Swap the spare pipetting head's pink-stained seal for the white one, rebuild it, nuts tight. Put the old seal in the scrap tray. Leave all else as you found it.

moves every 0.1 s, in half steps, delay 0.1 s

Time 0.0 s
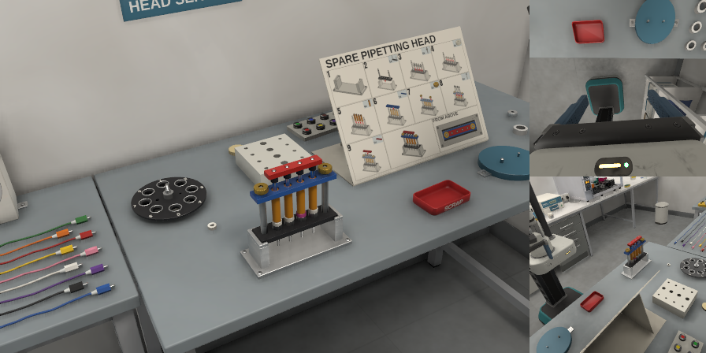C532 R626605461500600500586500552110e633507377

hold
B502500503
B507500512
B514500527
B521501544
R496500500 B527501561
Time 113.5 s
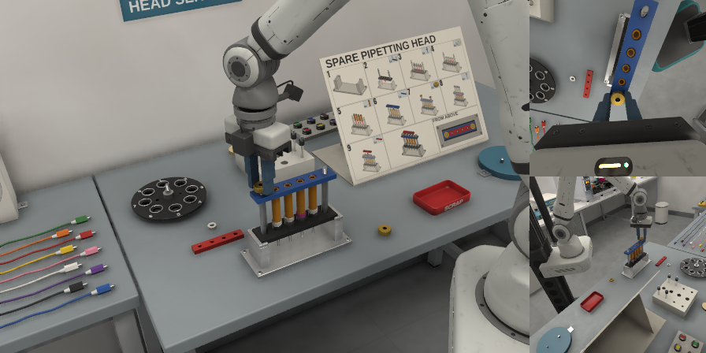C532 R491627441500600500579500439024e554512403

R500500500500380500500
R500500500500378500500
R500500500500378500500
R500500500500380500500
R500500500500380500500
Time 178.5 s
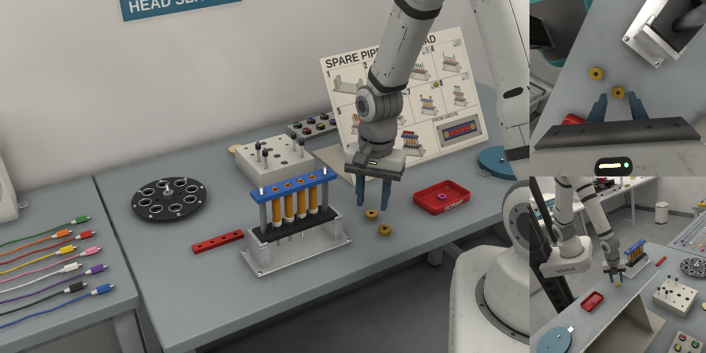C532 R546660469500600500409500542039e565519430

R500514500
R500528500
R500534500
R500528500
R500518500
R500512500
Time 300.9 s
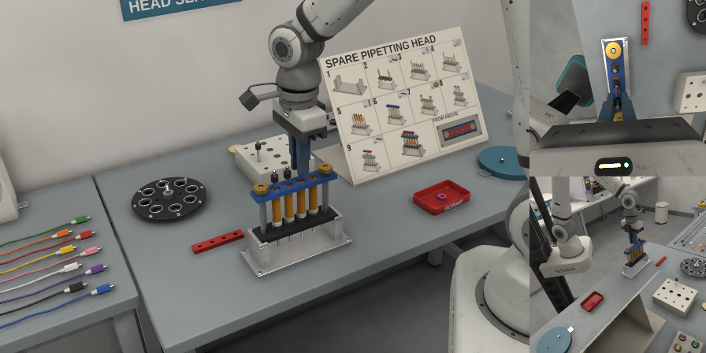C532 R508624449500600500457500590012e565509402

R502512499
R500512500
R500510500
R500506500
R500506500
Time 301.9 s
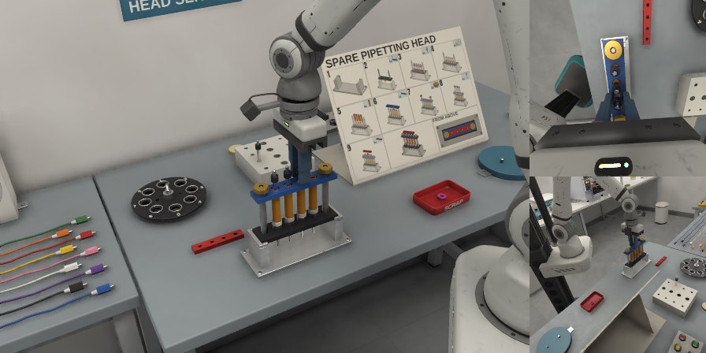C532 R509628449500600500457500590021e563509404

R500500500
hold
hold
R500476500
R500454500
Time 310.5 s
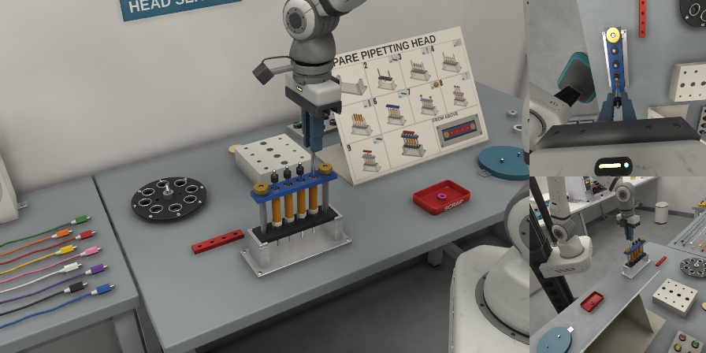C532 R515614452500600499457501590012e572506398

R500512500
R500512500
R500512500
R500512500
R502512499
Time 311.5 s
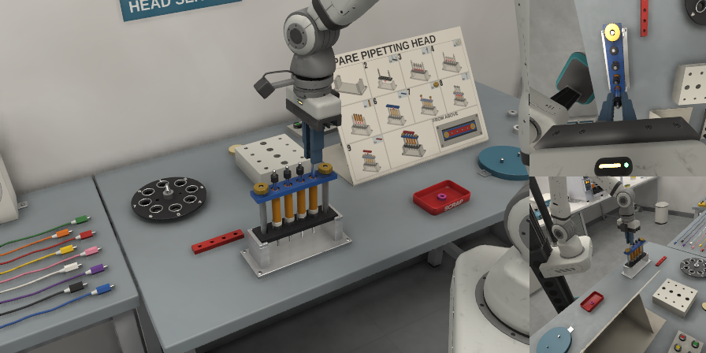C532 R515620452500600499457501590012e569507400

R500512500
R500512500
R500512500
R500510500
R500510500
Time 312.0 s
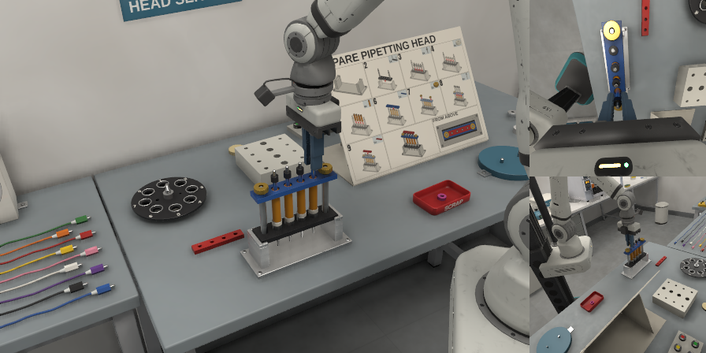C532 R515623452500600499457501590012e568508402

R502512499
R500512500
R500512500
R500510500
R500508500
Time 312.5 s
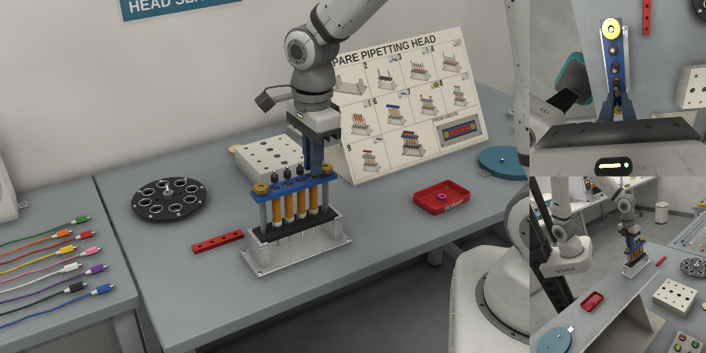C532 R515626452500600499457501590012e566508403

R500506500
R500504500
R500502500500500500510
R500500500500500500508
hold
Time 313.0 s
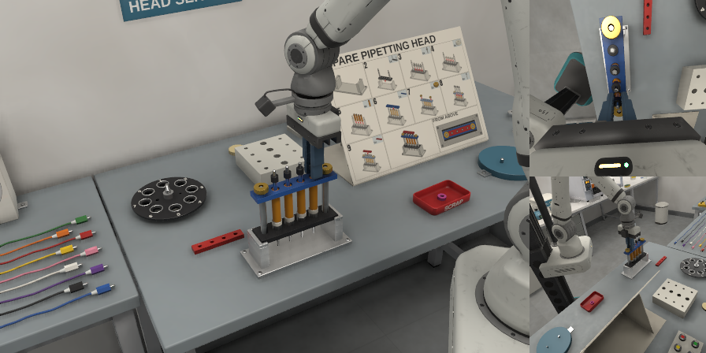C532 R515628452500600499457501590017e566509404

hold
hold
hold
hold
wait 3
R500480500
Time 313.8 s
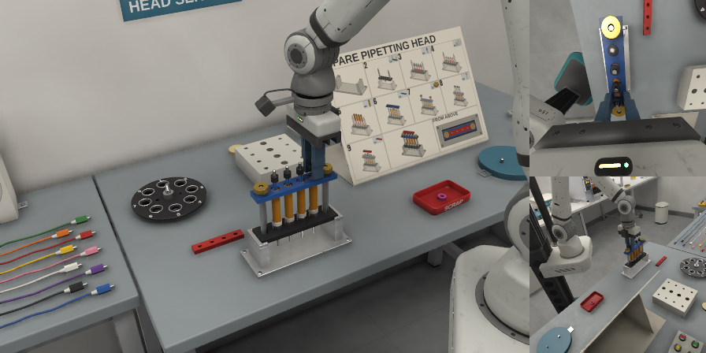C532 R515628452500600499457501590020e566509404

R500458500
R497440499
R488440500500500500503
R460450504
R431468507500500500505
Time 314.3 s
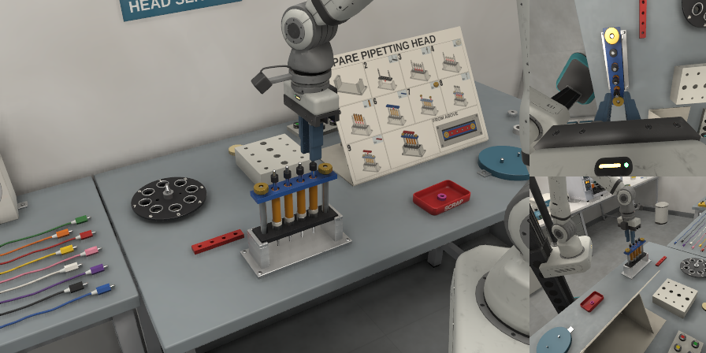C532 R513616452500600500457500590023e570507400

R406488508
R396506510500500500503
R393526510
R398542509
R408560507
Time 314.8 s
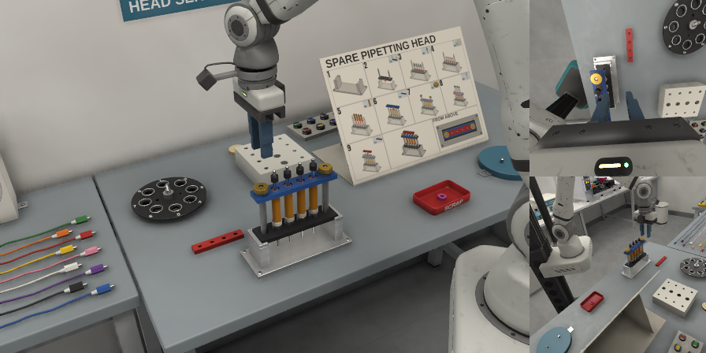C532 R489616454501600500457500590029e557512405

R418572508501500502504
R427584507
R436590507
R451596504
R465596505
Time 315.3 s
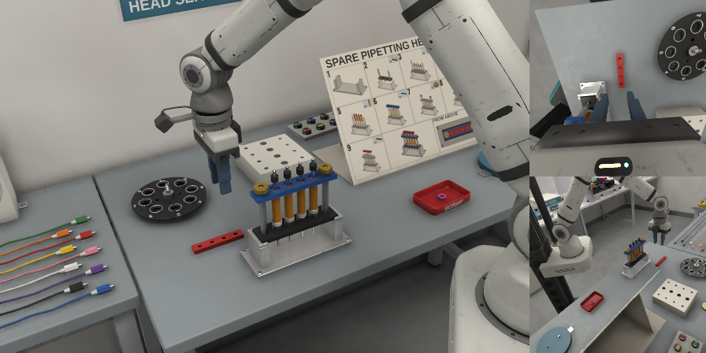C532 R470636456500600500457500590033e537524414

R480596503
R489592502
R497578499
R500556500
R502530499
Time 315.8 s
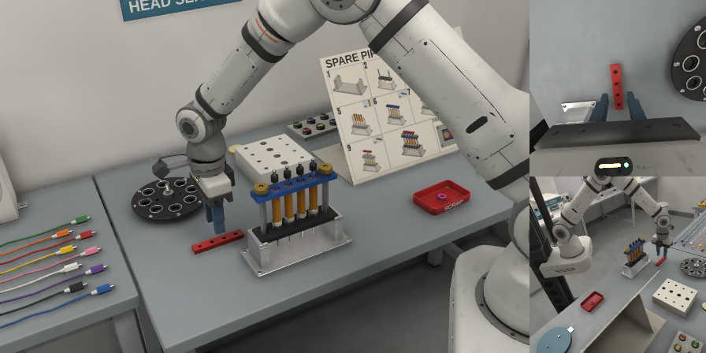C532 R466658456500600500457500590033e525536420

hold
hold
hold
hold
R498512501
R497526499
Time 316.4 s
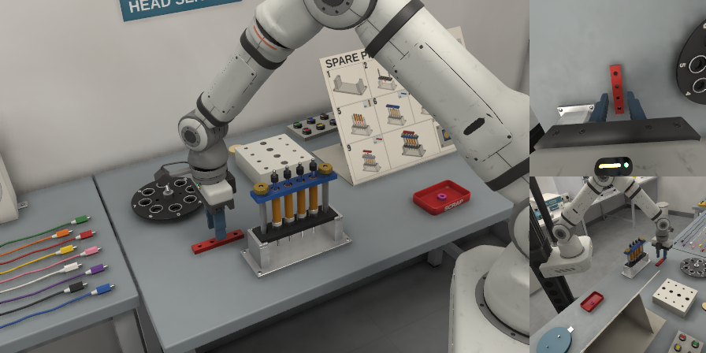C532 R466661456500600500457500590033e524538421

R499532498
R501528497
R502518499
R500510500
hold
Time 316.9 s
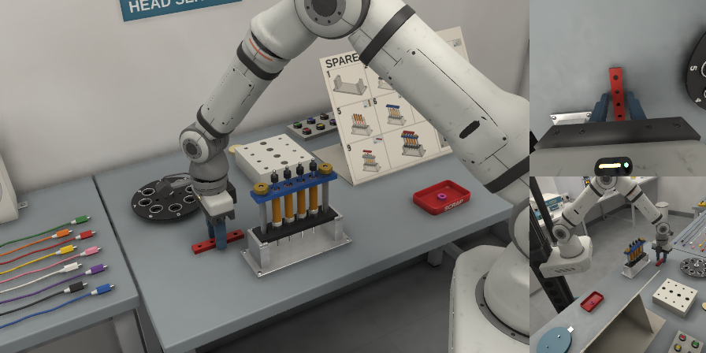C532 R466667456500600500457500590033e521541422

hold
R500500500500500500480
hold
hold
hold
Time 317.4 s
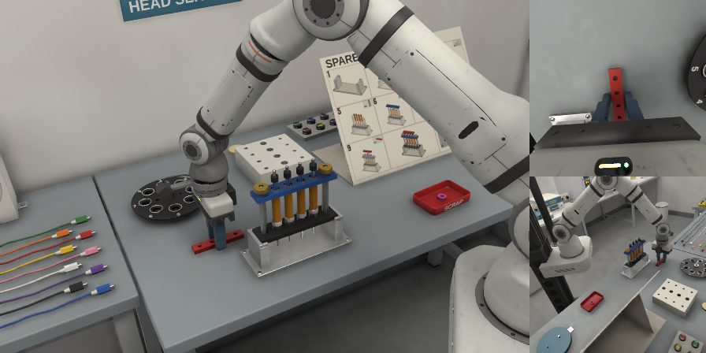C532 R466668456500600500457500590023e521541422

hold
hold
hold
R500500500500500500490
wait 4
R500474500
R502444499
R504410500
R509392499
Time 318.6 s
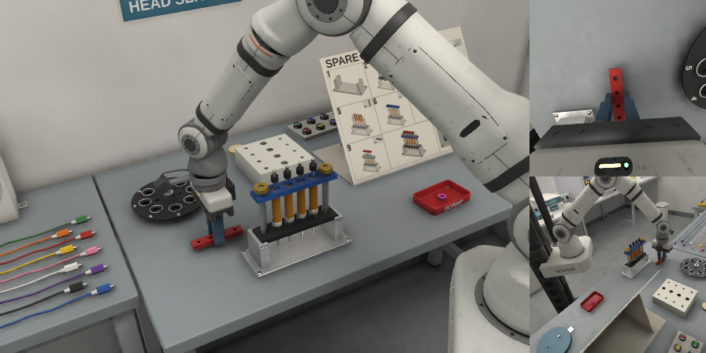C532 R466663456500600500457500590019e523539421

R517382497
R531382493
R545388489
R555394487
R564400486
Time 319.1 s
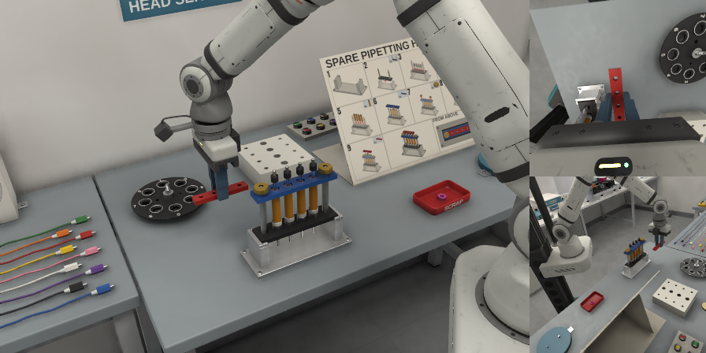C532 R472635455500600500457499590019e537524414

R573406485
R587422481
R599440477
R606464477
R598484480
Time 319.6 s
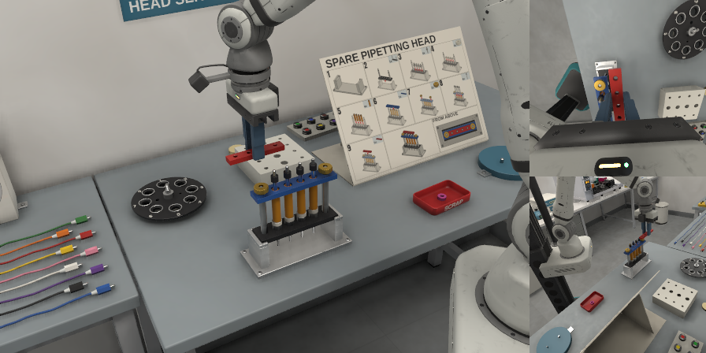C532 R491614451499600500457499590019e558511403

R567514487
R529534494
R506536499
R500522500
hold
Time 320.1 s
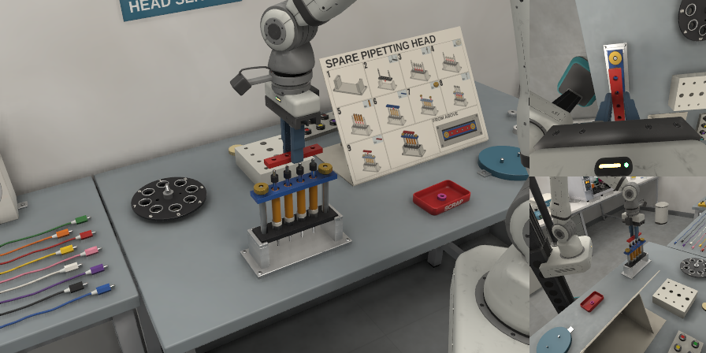C532 R506617448500600500457500590019e567507399

R500502500
hold
hold
hold
R500498500502500496500
R501500502504500488500
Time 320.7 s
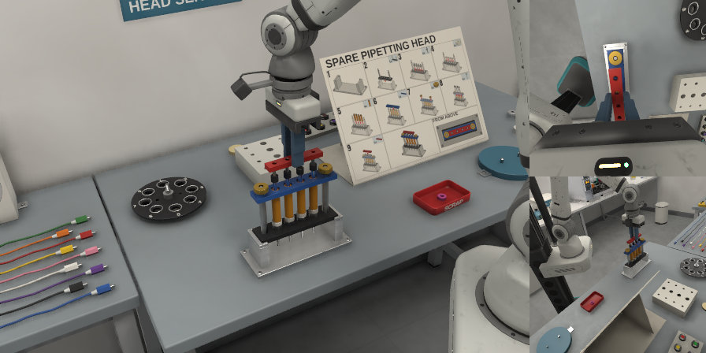C532 R506618448500600500457500590019e566508399

R499502503505500485500
R499506503504502491500
R501506502
R502506499
R502508499
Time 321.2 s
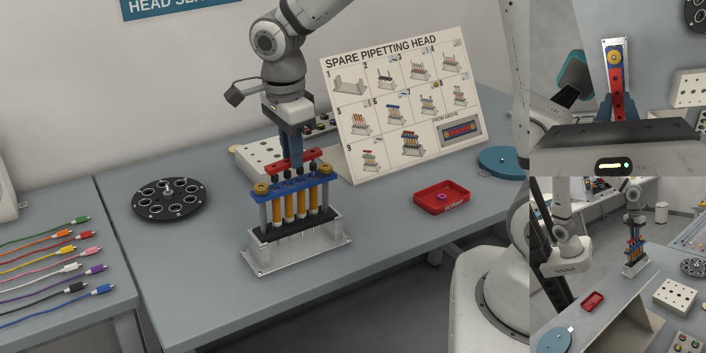C532 R506619448507600503458500591019e564508400

R500510500
R500508500
R500506500
R500504500
R500504500
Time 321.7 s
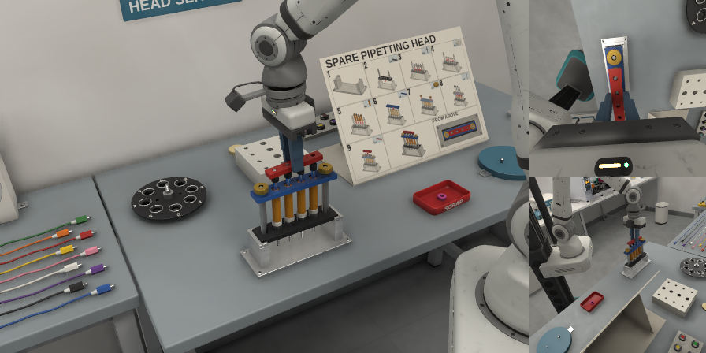C532 R506621448507600503458500591019e563509401

hold
hold
R500500500
hold
hold
R500500500500500500500
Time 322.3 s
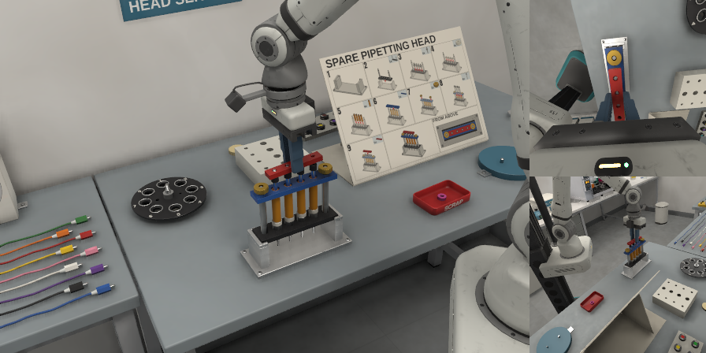C532 R506621448507600503458500591019e563509401

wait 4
R500500500500500500510
R500500500500500500508
hold
hold
hold
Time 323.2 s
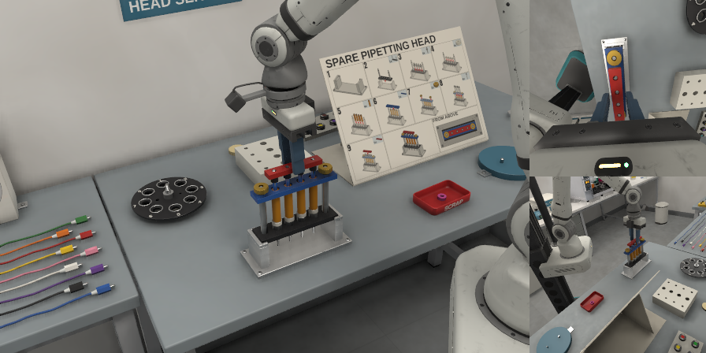C532 R506621448507600503458500591027e563509401

hold
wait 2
R502480499502500499503
R503460501502500499516
R502438499
R502430499500500500524
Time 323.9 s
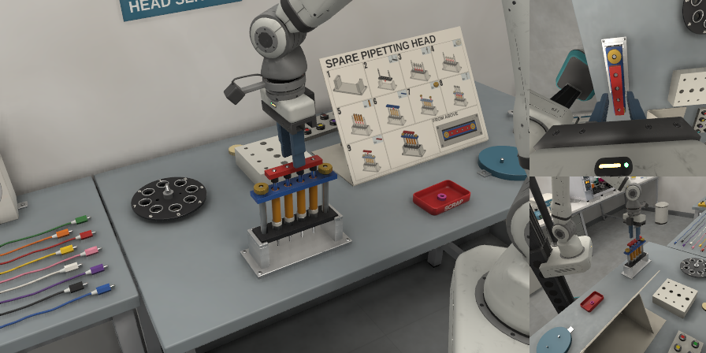C532 R506616448507600504458499591037e564508400

R507430493
R519436486499500498519
R539446469
R558456453500500500518
R574466438
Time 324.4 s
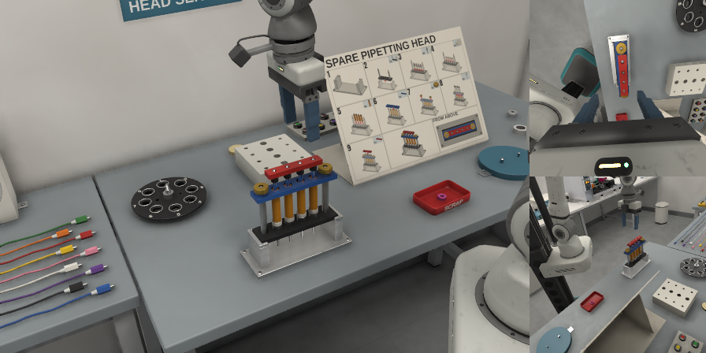C532 R511600444508600504458500591074e574505393

R576470437500500500511
R564476447
R549484461
R527492479
hold
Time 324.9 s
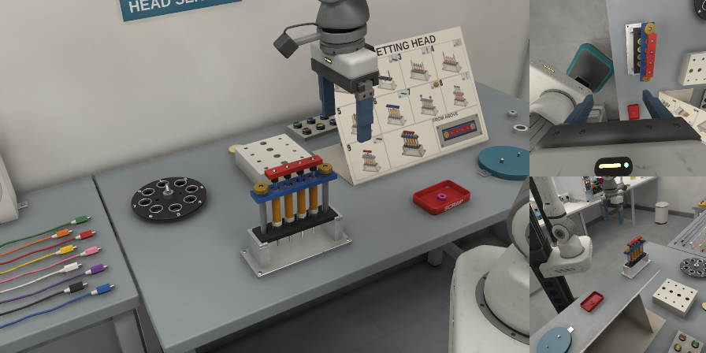C532 R527594431507600504458499591089e593504379

hold
hold
hold
hold
R500500500
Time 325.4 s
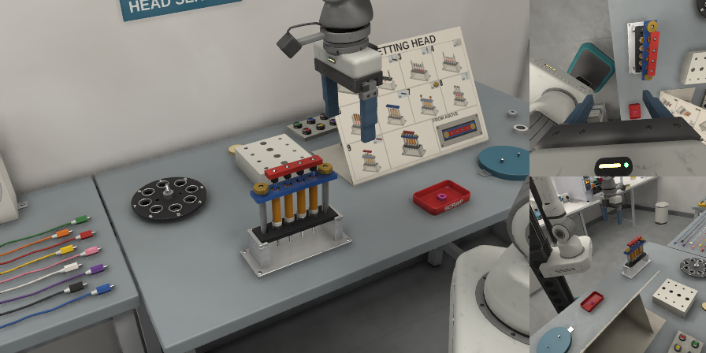C532 R527594431507600504458500591089e594504378

hold
hold
hold
hold
hold
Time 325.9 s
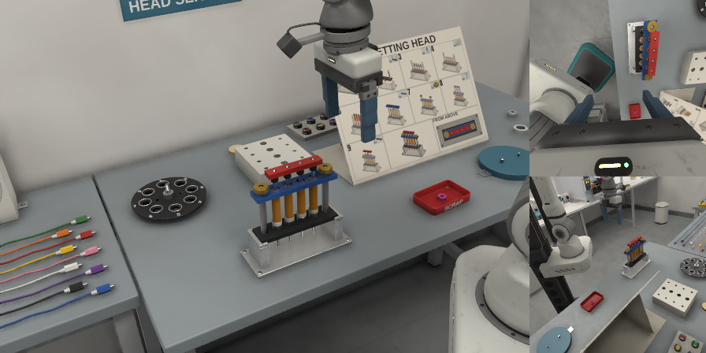C532 R527594431508600504458500591089e594504378

done
